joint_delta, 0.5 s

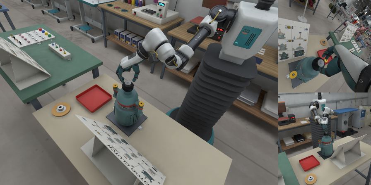R joints 47 18 82 -15 -104 42, 561 -445 325, 0 0 -100, 50 -87 0, 38, tips 15 20 125, 24 73 125, 6 74 125, -10 40 66, -22 39 60. Torso joints 374. Base. Camera 1012 -185 770, -64 -28 -71, -47 88 8

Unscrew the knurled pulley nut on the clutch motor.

R485498501498514508501t500500500i500500500m500500500r500500500l500500500
